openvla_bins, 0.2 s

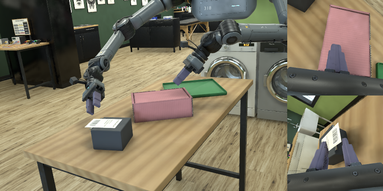R -192 46 1080, 14 61 -78, -63 66 41, 33. L 140 -59 1172, -64 75 18, -7 -29 95, 0. Base. Camera 460, -9 -95 -30

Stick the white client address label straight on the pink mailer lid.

129 132 129 128 128 128 90 128 132 129 128 128 128 1 128 128 128
